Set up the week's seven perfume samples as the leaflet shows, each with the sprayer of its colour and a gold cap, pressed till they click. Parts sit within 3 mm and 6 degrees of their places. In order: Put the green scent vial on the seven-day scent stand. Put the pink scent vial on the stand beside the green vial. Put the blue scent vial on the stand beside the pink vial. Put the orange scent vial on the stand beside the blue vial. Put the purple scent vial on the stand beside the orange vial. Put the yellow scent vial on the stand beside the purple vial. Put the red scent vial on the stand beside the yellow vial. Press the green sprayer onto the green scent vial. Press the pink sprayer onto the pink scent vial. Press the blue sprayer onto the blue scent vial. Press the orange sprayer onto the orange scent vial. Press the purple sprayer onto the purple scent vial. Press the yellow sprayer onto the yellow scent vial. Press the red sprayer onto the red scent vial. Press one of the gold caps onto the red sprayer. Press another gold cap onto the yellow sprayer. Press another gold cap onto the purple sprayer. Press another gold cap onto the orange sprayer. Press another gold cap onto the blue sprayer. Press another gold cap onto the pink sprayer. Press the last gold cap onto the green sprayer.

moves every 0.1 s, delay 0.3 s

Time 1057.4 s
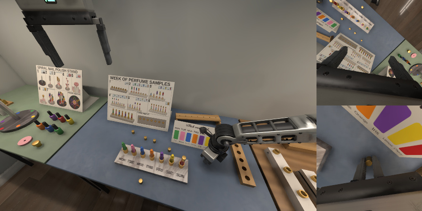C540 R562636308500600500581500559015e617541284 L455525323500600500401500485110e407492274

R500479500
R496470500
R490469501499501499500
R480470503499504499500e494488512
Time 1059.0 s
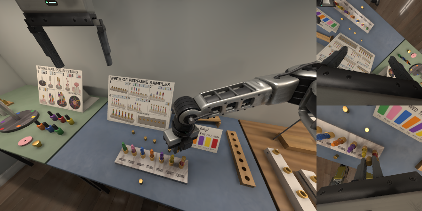C540 R519605303500600500593500536015e589532309 L455525323500600500401500485110e407493274

hold
hold
R500500501
hold
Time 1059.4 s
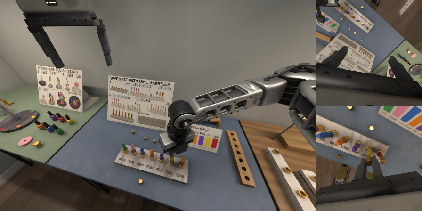C540 R517606303500600500593500536015e587533310 L455525323500600500401500485110e407493274

R500503500
R500509500
R499512500
R500513500
R500513500
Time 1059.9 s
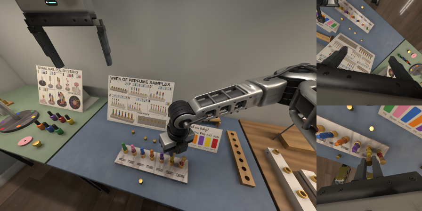C540 R517607303500600500593500536015e587534310 L455525323500600500401500485110e407493274

R500512500
R500511500
R500510500
R501509499
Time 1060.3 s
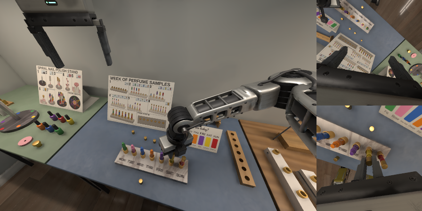C540 R517613303500600500593500536015e586537310 L455525323500600500401500485110e407493274

R501509499500501499500
R501504499
R502497499
R501493500
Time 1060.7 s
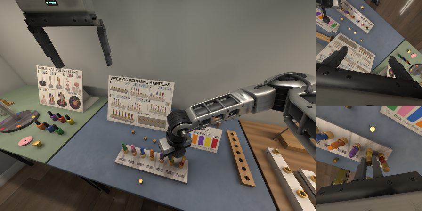C540 R517615303500600500593500536015e586538311 L455525323500600500401500485110e407493274

R500494500
hold
hold
R500504500
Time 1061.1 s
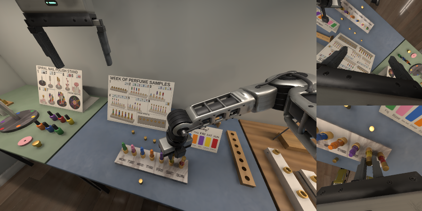C540 R517613303500600500593500536015e586537310 L455525323500600500401500485110e407492274

R500508500e499501501
R500506500
R500502500
hold
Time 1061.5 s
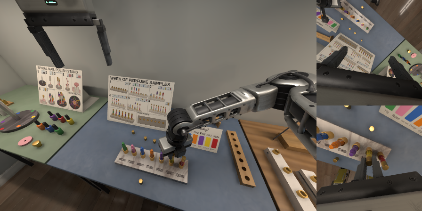C540 R517614303500600500593500536015e586538310 L455525323500600500401500485110e407493274

hold
R501502500500500500517
hold
hold
hold
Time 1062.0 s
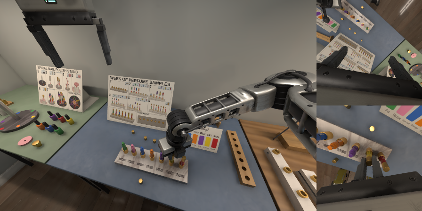C540 R517614303500600500593500536015e585537311 L455525323500600500401500485110e407492274

R500494500
R500483500
R500475503500502500500
R500473507500506500500
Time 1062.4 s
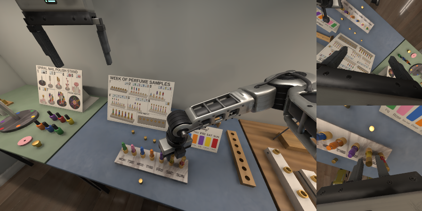C540 R517614303500600500593500536032e586537310 L455525323500600500401500485110e407492274

R500481511500511500500
R500495516499515500500
R501508519499518500500
R502516519500519500500
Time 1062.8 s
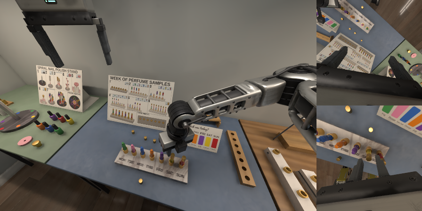C540 R517604305500600501595500530032e588532310 L455525323500600500401500485110e407492274

R501524518501518500500e498510501
R499532517500518500500e494515502
R499537516500517500500e492519502
R499537515501514500500e491518502
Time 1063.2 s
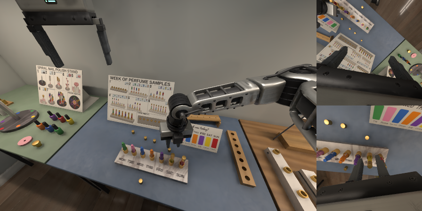C540 R518608313500600500600500503032e587535310 L455525323500600500401500485110e407492274

R498531511501510500500
R498523506500505500500
R499515503500502500500
R500507501
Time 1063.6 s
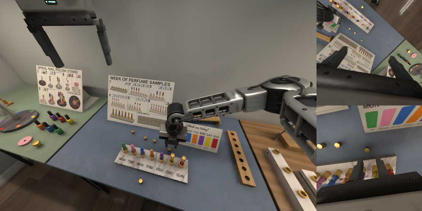C540 R517624320500600500598500479032e583543311 L455525323500600500401500485110e407492274

hold
hold
hold
R500507500
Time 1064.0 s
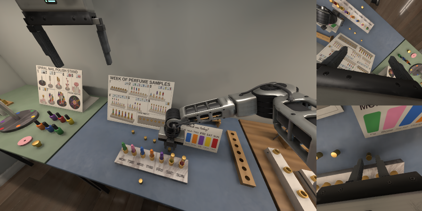C540 R517630321500600500597500476032e582546311 L455525323500600500401500485110e407492274

R500514500
R500515500
R500511500
R500507500
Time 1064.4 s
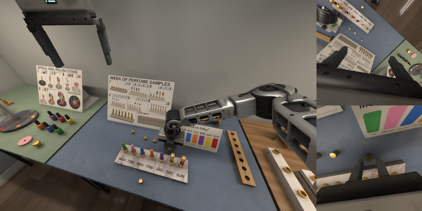C540 R517633321500600500597500476032e582547311 L455525323500600500401500485110e407492274

R500505500
hold
hold
hold
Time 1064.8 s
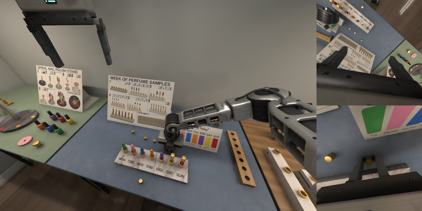C540 R517636321500600500597500476032e581549310 L455525323500600500401500485110e407492274

R500500500500500500468
hold
hold
hold
R500492500
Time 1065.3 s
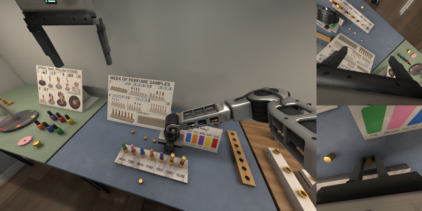C540 R517636321500600500597500476015e581549310 L455525323500600500401500485110e407492274

R500479500
R499469498
R496465495
R493462491
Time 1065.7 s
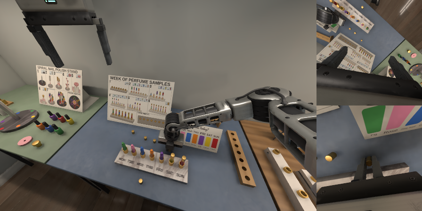C540 R517632321500600500597500476015e582547310 L455525323500600500401500485110e407492274

R488457486e497477504
R485458481e492477505
R483465475
R484477475
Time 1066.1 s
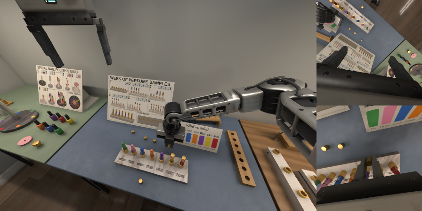C540 R514615317500600500597500476015e583539311 L455525323500600500401500485110e407492274

R487491480
R491501486
R497505494
R500504499
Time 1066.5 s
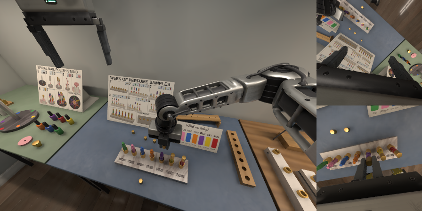C540 R507604307500600500597500476015e577534314 L455525323500600500401500485110e407492274

hold
hold
hold
R499506500
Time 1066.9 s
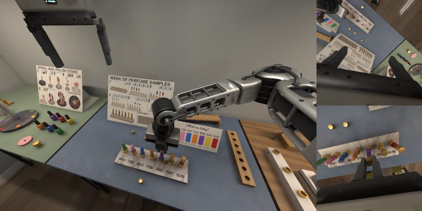C540 R506606305500600500597500476015e576535314 L455525323500600500401500485110e407492274

R499512500
R500513500
R500512500
R500512501
R500512500
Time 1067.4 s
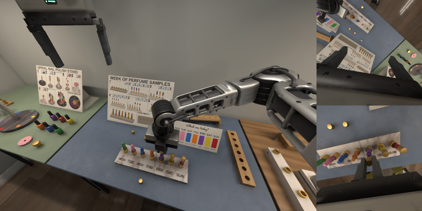C540 R506609305500600500597500476015e575537314 L455525323500600500401500485110e407492274

R500511500
R500509500
R501508499
hold
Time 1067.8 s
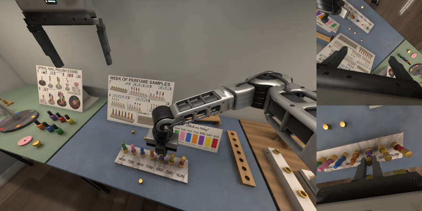C540 R506614306500600500597500476015e575540314 L455525323500600500401500485110e407492274

R501500500
R501494499
R500493500
hold
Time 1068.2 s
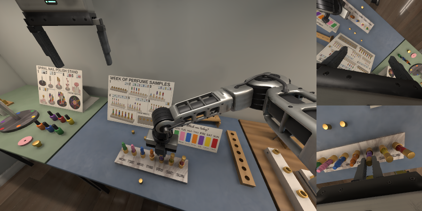C540 R506614306500600500597500476015e575540314 L455525323500600500401500485110e407492274

R500498500
hold
hold
hold
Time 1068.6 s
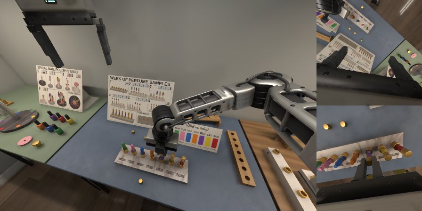C540 R506612306500600500597500476015e575539314 L455525323500600500401500485110e407492274

R500505500
R500509500
hold
R500502500
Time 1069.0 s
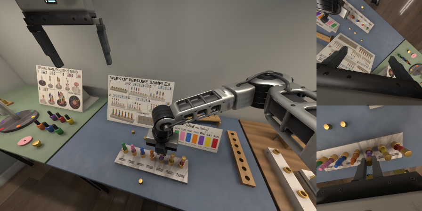C540 R506613306500600500597500476015e575539314 L455525323500600500401500485110e407492274

hold
hold
R501502500500501500517
hold
R500502499500500500500
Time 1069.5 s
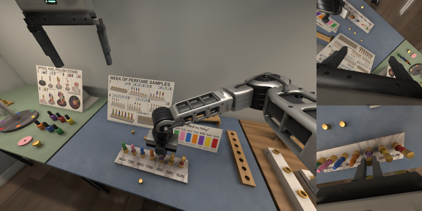C540 R506614306500600500597500476015e575540314 L455525323500600500401500485110e407492274

hold
R500494500e500492501
R500483500
R499476505500499500500
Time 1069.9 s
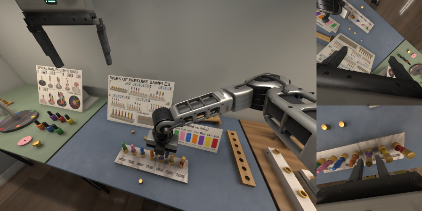C540 R506615305500600500597500476032e575541314 L455525323500600500401500485110e407492274

R498475515500498500500
R496489526500498500500
R492512535500498500500
R489530537
